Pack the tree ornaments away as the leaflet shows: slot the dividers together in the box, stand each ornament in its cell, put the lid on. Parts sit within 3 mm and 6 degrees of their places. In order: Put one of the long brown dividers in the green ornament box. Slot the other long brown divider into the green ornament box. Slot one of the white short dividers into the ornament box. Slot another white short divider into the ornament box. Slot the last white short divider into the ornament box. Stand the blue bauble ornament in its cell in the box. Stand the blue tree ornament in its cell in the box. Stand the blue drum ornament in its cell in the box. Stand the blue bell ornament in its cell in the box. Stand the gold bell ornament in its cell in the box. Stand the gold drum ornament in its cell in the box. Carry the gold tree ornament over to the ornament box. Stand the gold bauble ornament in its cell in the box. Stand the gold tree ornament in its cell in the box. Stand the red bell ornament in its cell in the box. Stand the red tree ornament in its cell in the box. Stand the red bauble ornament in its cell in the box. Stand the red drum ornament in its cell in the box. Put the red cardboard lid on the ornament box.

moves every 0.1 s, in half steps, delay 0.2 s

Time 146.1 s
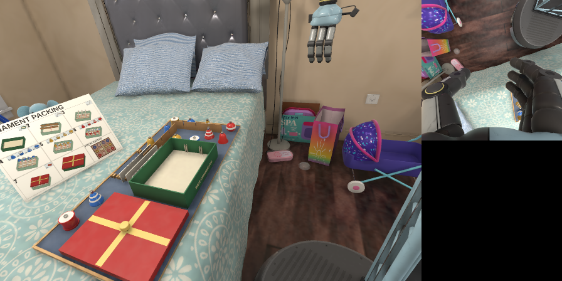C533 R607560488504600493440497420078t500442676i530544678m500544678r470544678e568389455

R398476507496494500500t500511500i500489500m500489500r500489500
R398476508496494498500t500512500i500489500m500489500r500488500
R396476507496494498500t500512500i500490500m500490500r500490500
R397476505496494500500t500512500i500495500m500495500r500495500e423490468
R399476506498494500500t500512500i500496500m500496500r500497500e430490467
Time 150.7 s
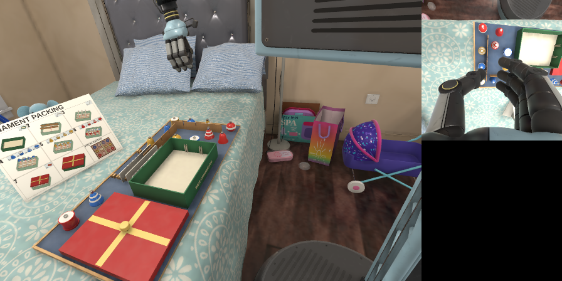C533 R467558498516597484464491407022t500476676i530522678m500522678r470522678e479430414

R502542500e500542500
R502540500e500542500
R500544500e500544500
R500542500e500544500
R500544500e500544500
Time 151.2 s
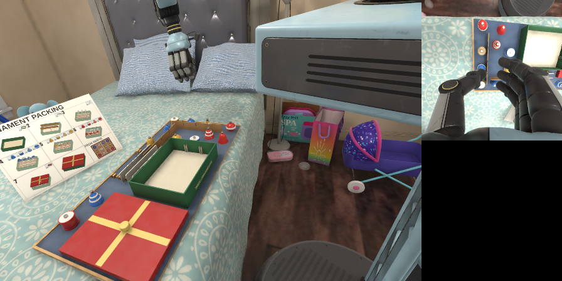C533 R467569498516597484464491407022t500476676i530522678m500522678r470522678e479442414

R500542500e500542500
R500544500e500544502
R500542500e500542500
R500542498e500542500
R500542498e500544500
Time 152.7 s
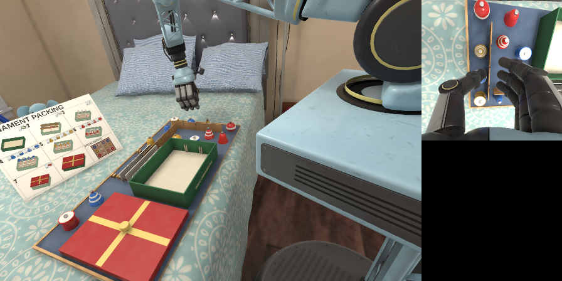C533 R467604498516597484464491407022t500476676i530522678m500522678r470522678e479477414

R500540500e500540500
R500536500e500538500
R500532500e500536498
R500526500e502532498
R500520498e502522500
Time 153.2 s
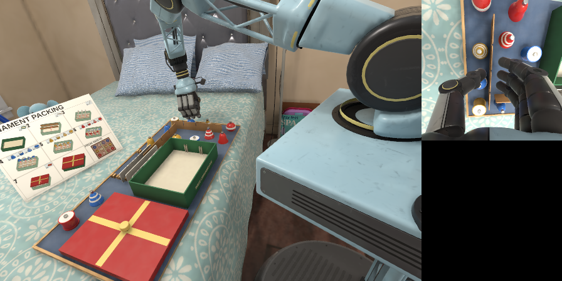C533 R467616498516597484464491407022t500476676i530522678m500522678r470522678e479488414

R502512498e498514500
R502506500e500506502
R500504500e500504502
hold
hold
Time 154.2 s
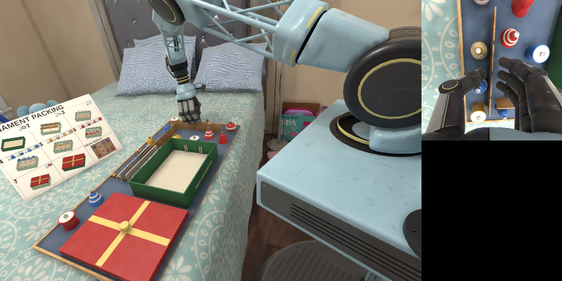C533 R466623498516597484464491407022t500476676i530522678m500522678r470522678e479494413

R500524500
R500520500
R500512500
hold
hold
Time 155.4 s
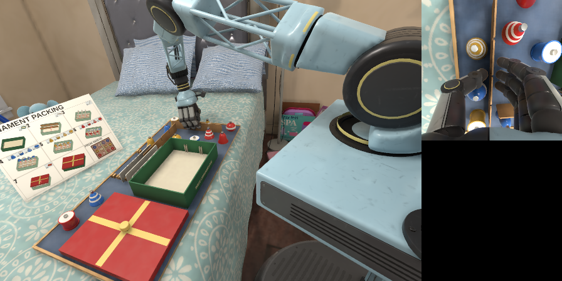C533 R465630498516597483463490408015t500480676i530518678m500518678r470518678e478500415

Rt500505500i500496500m500496500r500496500
Rt500505500i500496500m500496500r500496500
Rt500505500i500496500m500496500r500496500
Rt500504500i500495500m500496500r500495500
Rt500500499i500501500m500500501r500495500
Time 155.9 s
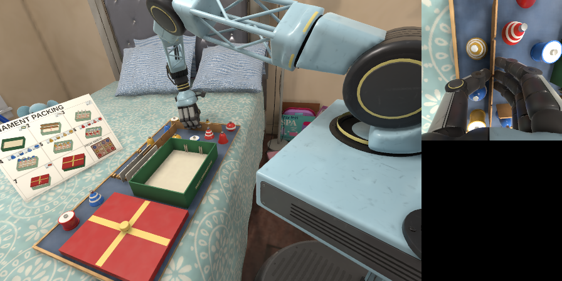C533 R465630498516597483463490408002t500487676i530513678m500513678r470513678e478500415

Rt500508496i500497498m500497498r500497498
Rt500515493i500493497m500493497r500494497
Rt500521490i500489496m500490496r500492496
R500490500m500491496
R500476500i500490496r500491496
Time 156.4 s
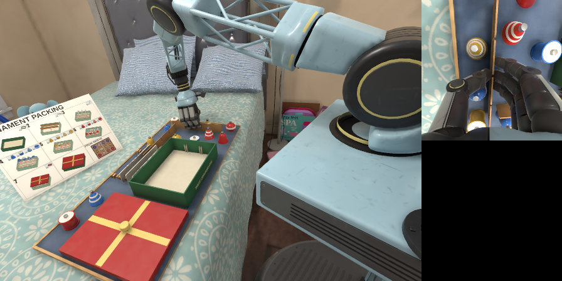C533 R465630498516597483463490408000t500489676i530511678m500511678r470510678e478500415

R500454500m500490496
R500432500
R500420498500506500500e512448485
R500424496500518500500
R500442482500528500500
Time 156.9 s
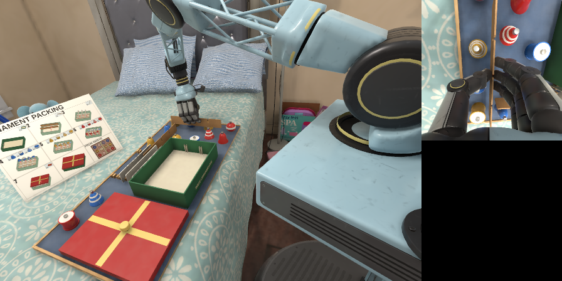C533 R465621498516597483463490408000t500490675i530511678m500510678r470510678e479495413

R498468455500532500500
R498486433500536500500
R499496427500538500500
R499500427500536500500
R497502427500536500500
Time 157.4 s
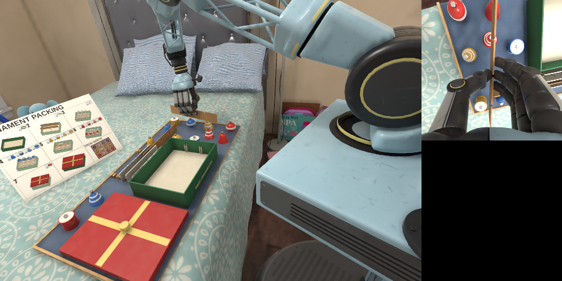C533 R465608489510598481441491420000t500490675i530511678m500510678r470510678e479482405

R497500425500536500500
R499500425498536500500e500464454
R497500425498536500500
R497500425500536500500
R497502425500536500500
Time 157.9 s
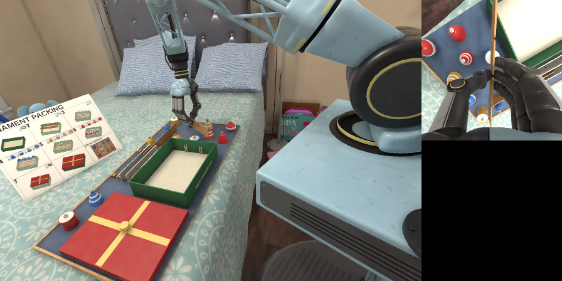C533 R464608468502598479417490445000t500490675i530511678m500510678r470510678e477472391

R499500425500536500500
R499500425500536500500
R497500425500536500500
R497502425500536500500
R499502425500536500500
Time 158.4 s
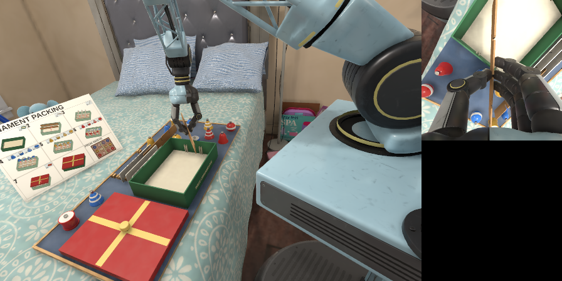C533 R463608448495598480403490477000t500490675i530511678m500510678r470510678e477464377

R499500423500536498500
R497500425500536498500
R497502425500536500500i500489496m500491497e515470447
R499502425500536500500
R500500434500534500500
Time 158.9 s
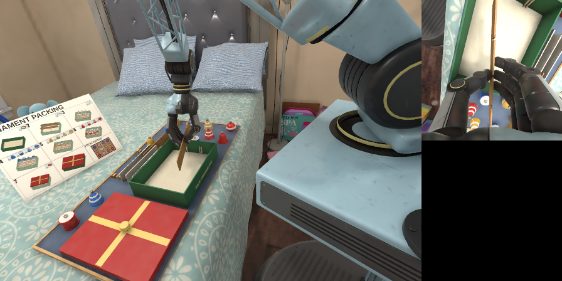C533 R462609427489598484401490511000t500490675i530511678m500510678r470510678e478457361

R497500445500526500500
R498500466500516500500
R500500486
R500500496500502500500
hold
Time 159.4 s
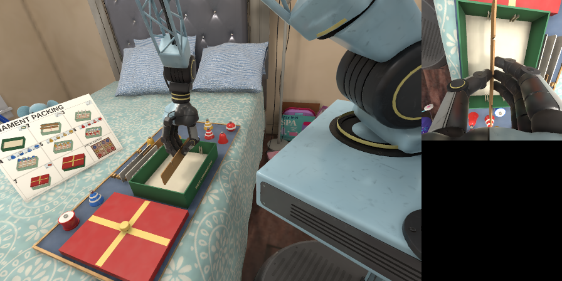C533 R462609412484598488408490537000t500490675i530510678m500510678r470510678e482451349

hold
R504504500
R506510501500500502500
R504514500
R502514500
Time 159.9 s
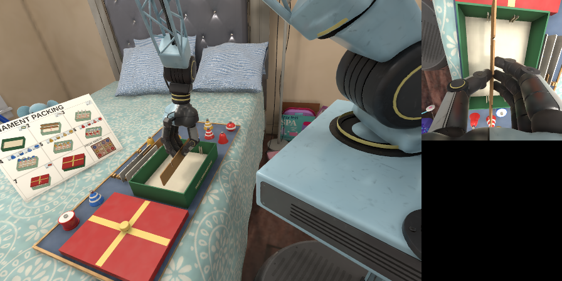C533 R462610411484598488408490538000t500490675i530510678m500510678r470510678e482451349

R498510498
R499506496
R499504494
R499502494
R499500496
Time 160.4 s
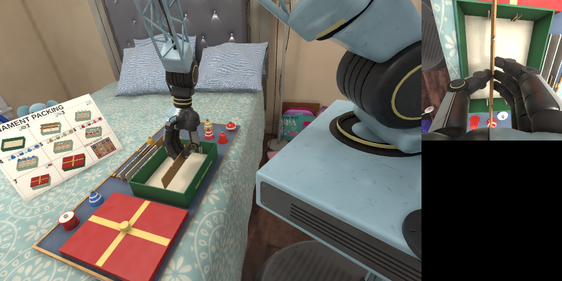C533 R462613411483598488408489538000t500490675i530510678m500510678r470510678e481452351

hold
R500502500498500500500
R502504502496500501500
R501508504
R501510504496502501500
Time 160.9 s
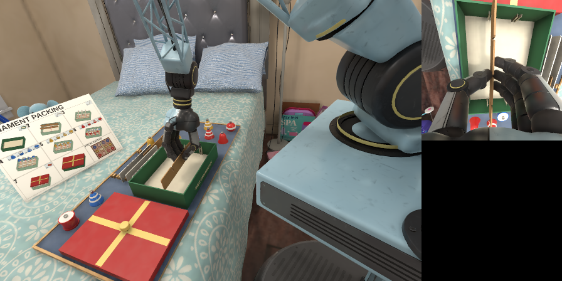C533 R462613410483598488408489538000t500490675i530510678m500510678r470510678e480452350

R500510500496500501500
R502508500498500502500
R502504500
hold
hold
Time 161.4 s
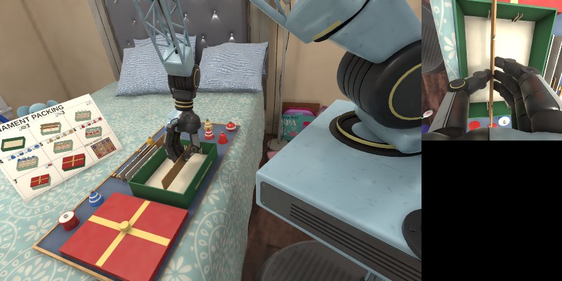C533 R462616410482597485409489539000t500490675i530510678m500510678r470510678e479454354

R500504500
R500508500
R500512502
R500514502
R502518500
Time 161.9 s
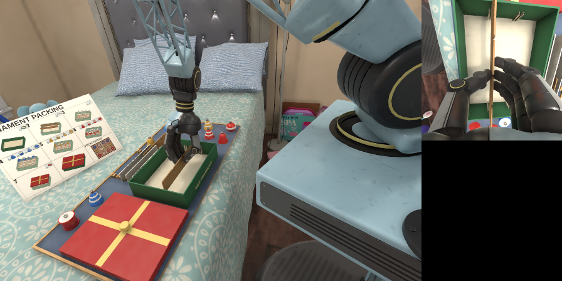C533 R462617410482597485409489539000t500490675i530510678m500510678r470510678e479455355

R502522498
R500524498500500502500
R500526500t500518491i500489494m500492496r500490495
R502526502
R500524500
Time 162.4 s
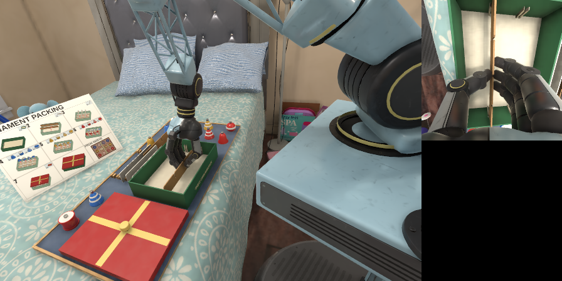C533 R462623410481597485409489539000t500490675i530510678m500510678r470510678e476459357

R500520500
R502516500
R500512500
R500506500
R500502500
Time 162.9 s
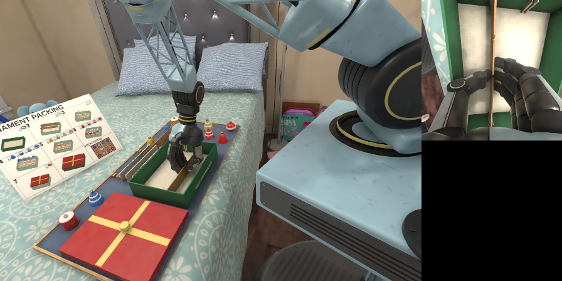C533 R462629410481597485409489539000t500490675i530510677m500510677r470510677e473463360

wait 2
R500500500t500509496i500495498m500496499r500495498
Rt500500501i500499500m500499500r500499500
Rt500499500i500501500m500501500r500501500
hold
Rt500499499i500501499m500501499r500501499
Rm500501500
Rt500495500i500505500m500505500r500505500
Rt500489500i500508501m500508501r500508501
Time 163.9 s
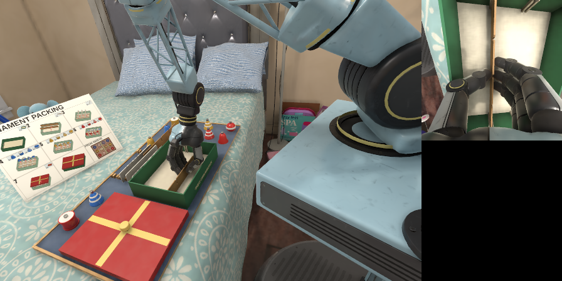C533 R462629410481597485409488539001t500488676i530512677m500512678r470512678e472464360

Rt500491500
Rt500493500m500503500r500503500
Rt500496500i500501500
Rt500497500
hold
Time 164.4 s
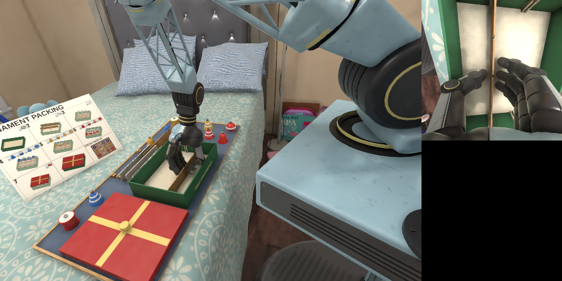C533 R462629410481597485409489539017t500479675i530520678m500520678r470520678e472464360

hold
R502498500t500498501
hold
R500482500
R500456500
R495436511502498502500t500501500
R482430532504498502500
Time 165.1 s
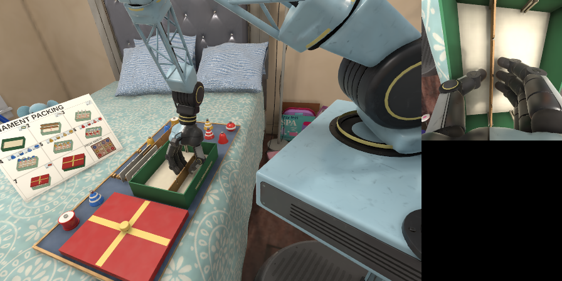C533 R462628410482597485409489539019t500477676i530520678m500519678r470519678e473463360

R465446554504500502500
R452474575504500502500
R446496590504500502500t500501500
R444502592503498504500
R444500592505500505500
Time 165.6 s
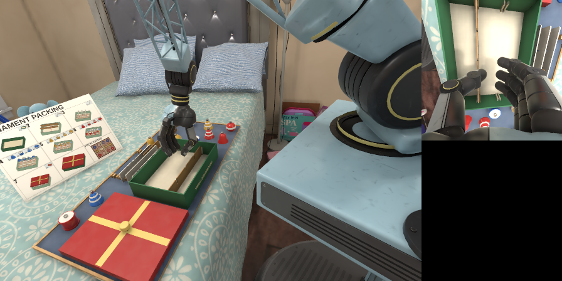C533 R456613421479597488409485538018t500477676i530520678m500519678r470519678e478456359

R444500592505500505500
R444500592505500505500
R446500592505500507500
R446506592507500507500
R444514590507500507500
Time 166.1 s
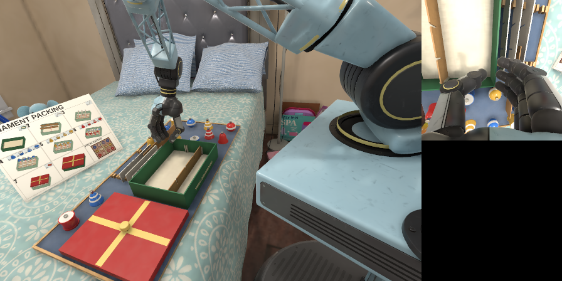C533 R440614447477597491409482537017t500478676i530520678m500519678r470519678e472468370

R454526577
R467536554503500504500
R482534530503500504500
R493518511
hold
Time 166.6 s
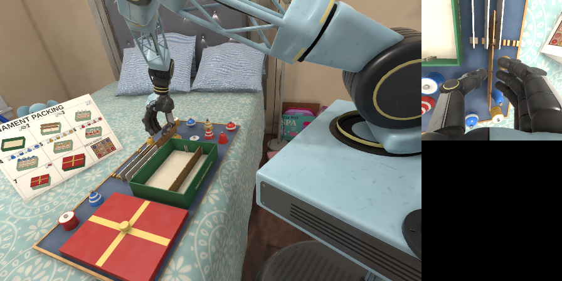C533 R427619468474596494409477536017t500478676i530520678m500519678r470519678e468482383

hold
hold
R502512500502500500500
R504524500
R504530500
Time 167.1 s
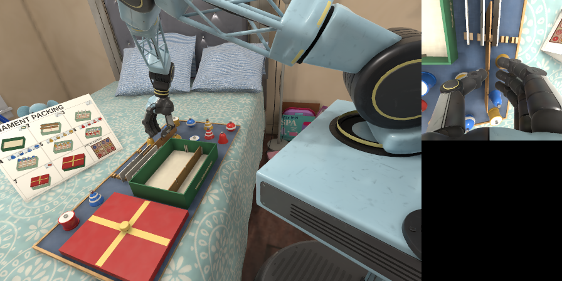C533 R426621470472596495410476536017t500478676i530520678m500519678r470519678e467484384

R502524500
R500520500
R500516500
R500510500
hold
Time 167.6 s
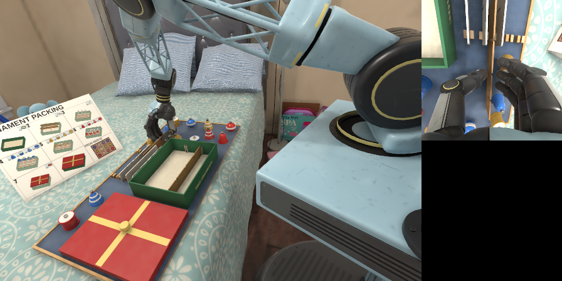C533 R427627470472596496410476535017t500478676i530520678m500519678r470519678e466488386

hold
Rt500502500i500499500m500499500r500499500
Rt500505500i500495500m500495500r500496500
Rt500505500
Rt500505500i500495500m500495500r500496500
Rt500505500i500495500m500495500r500496500
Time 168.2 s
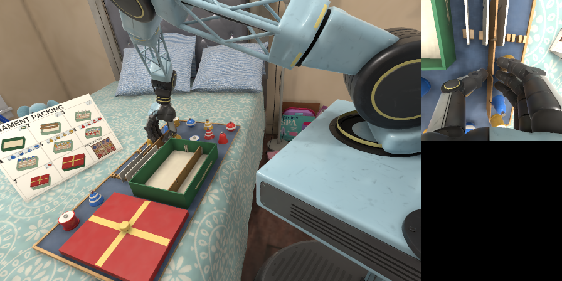C533 R427629470472596496410475535012t500481676i530517678m500517678r470517678e466489386

Rt500505500i500495500m500495500r500496500
Rt500505500i500495500m500495500r500496500
Rt500505500i500495500m500495500r500496500
Rt500500499i500499500m500499500r500496501
Rt500500499r500496500
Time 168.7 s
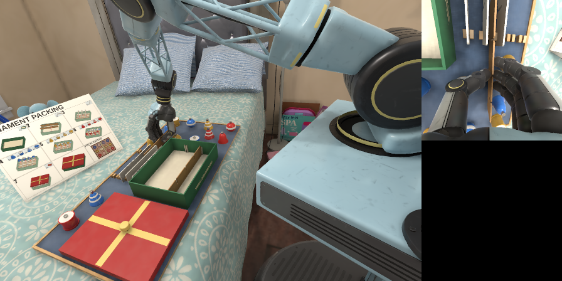C533 R427629470472596496410476535000t500487676i530511678m500510678r470512678e466489386

Rt500506497i500497498m500496498r500499499
Rt500515494i500493497m500493497r500497497
Rt500521491i500490496m500490496r500493496
Rt500521490i500489496m500489495r500491496
R502496500
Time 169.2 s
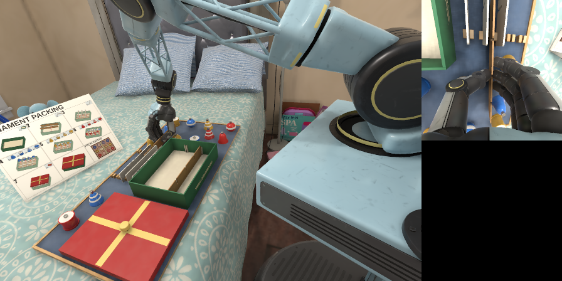C533 R427629470472596496410476535000t500488676i530509678m500509678r470510677e466489386

R502484500m500488495r500490496
R500466500
R498442500t500519491
R500424498
R506416487500500498500
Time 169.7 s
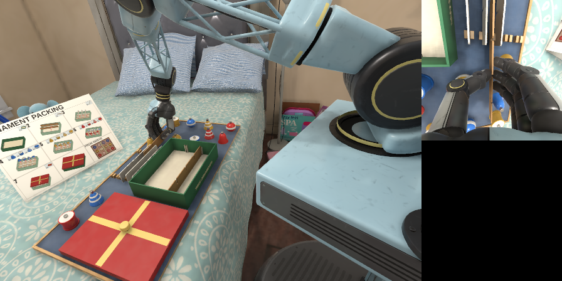C533 R427624470472596496410475535000t500489675i530509678m500509678r470510677e467486385

R510422469501500494500
R520452440499502492500
R529486415499502492500
R534502402499500492500
R535504400499500490500
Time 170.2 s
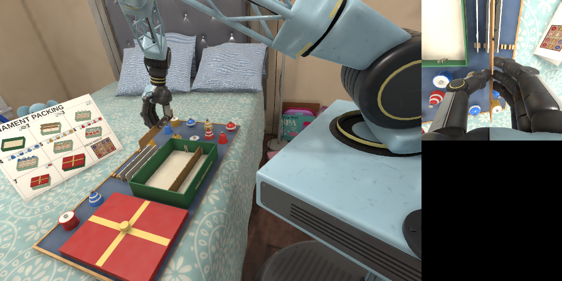C533 R430606460476597497409478536000t500489676i530509678m500509678r470510677e470473374

R535504400499502490500
R534504402499502490500
R534502401497502492500
R534504403497500492500
R528504419499500492500
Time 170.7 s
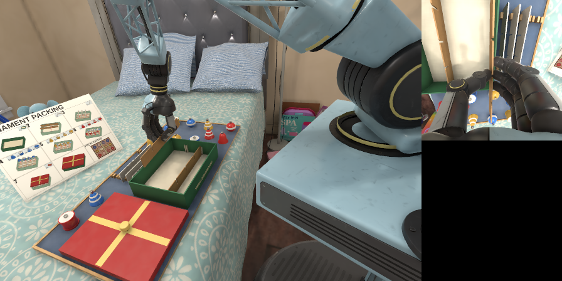C533 R440607433483598497408485537000t500489676i530509678m500509678r470510677e472463354

R522504440
R510502467499500496500
hold
R500500500
hold
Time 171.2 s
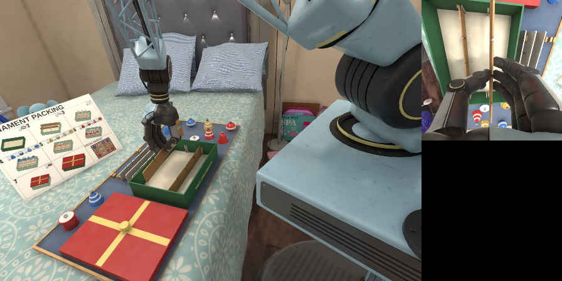C533 R445608417487599496408489538000t500489676i530509678m500509678r470510677e475458341

hold
R502506500500502502500
R502510500498504504500
R502512500498504504500
R502514500
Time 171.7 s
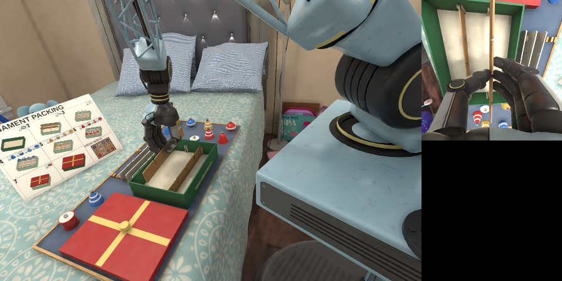C533 R446609417486599496408489539000t500489676i530509678m500509678r470510677e475458341

R500512496
R499506494
R497502492
R497500492
hold
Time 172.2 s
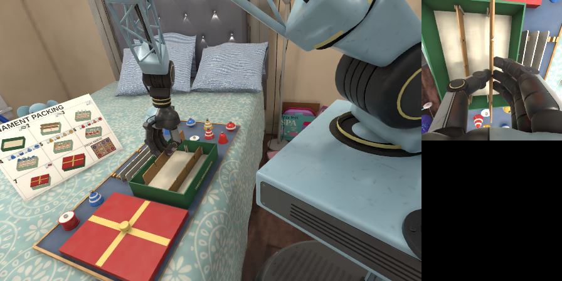C533 R445612416485599495409488540000t500489676i530509678m500509678r470510677e474459343

hold
R500502502498500502500
R500504504
R501508506496500501500
R502510502496500501500
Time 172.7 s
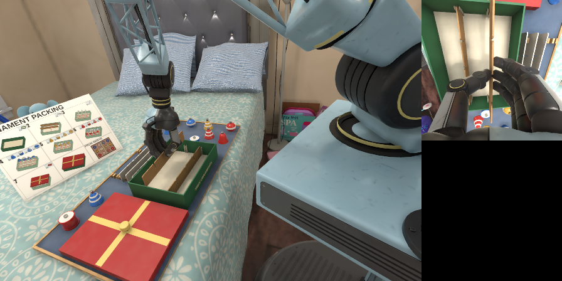C533 R445612416485599494409488540000t500489676i530509678m500509678r470510677e474459343

R502510502496500501500
R500508502
R500506502
hold
R502500500500500502500
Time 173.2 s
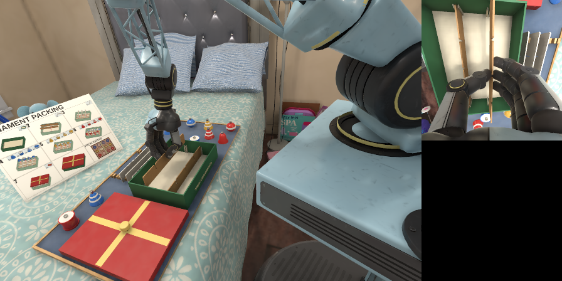C533 R445614416484598491409488540000t500489676i530509678m500509678r470510677e473461347

hold
hold
R500502500
R500508500500498500500
R500512500
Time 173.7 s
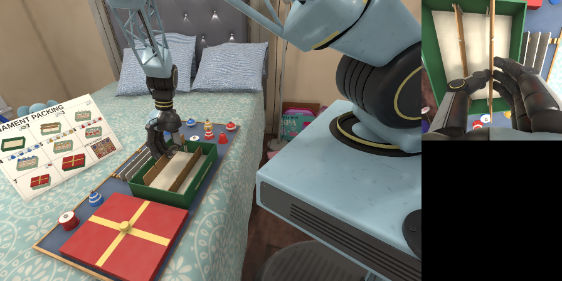C533 R445615416483598491409488540000t500489676i530509678m500509678r470510677e473461347

R500514500
R500518500
R500522500
R500524500
R502526500
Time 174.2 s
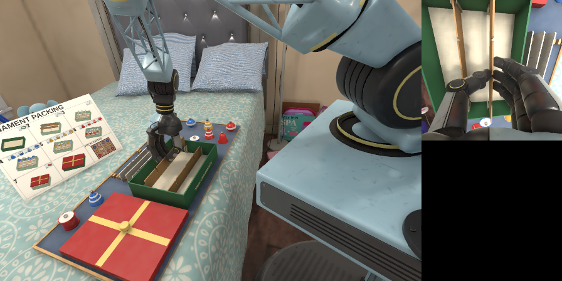C533 R445619416483598491409488539000t500489676i530509678m500509678r470510677e472463349

R502526500
R500524500
R500520500
R502516500
R500512500
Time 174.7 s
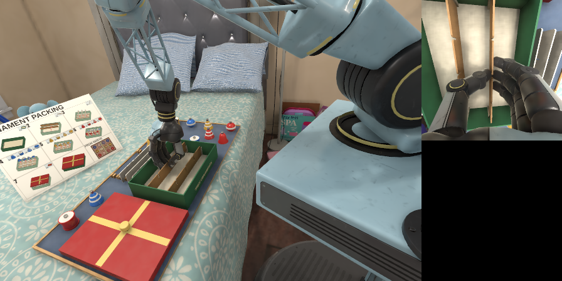C533 R445626416483598491409488539000t500489676i530509678m500509678r470510677e469467351

R500506500
hold
hold
R511500495
R521500491
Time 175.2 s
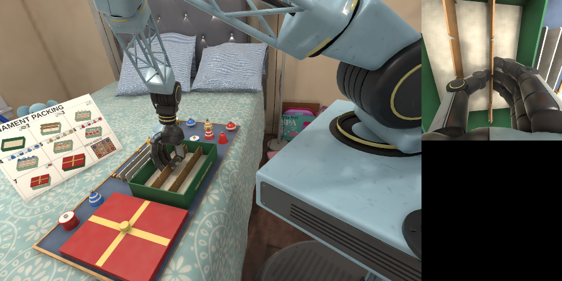C533 R445628416483598491409488539000t500489676i530509678m500509678r470510677e468469352

R526500489
R523500491t500518492i500489495m500489496r500489495
hold
hold
hold
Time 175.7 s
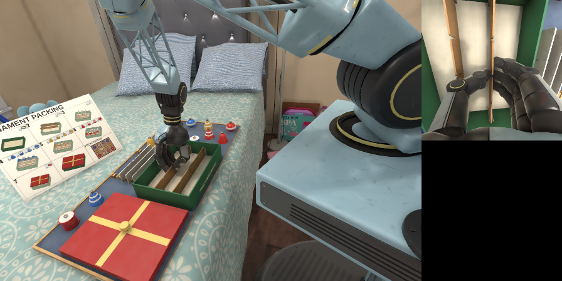C533 R450628414483598491409488539000t500489676i530509678m500509678r470510677e469467352

hold
Rt500514494i500492497m500491497r500492497
Rt500505498i500497499m500497499r500497499
R500498500t500499500i500501500m500501500r500501500
hold
Rt500499500i500501500m500501500r500501500
hold
Rt500497499i500503499m500503499r500503499
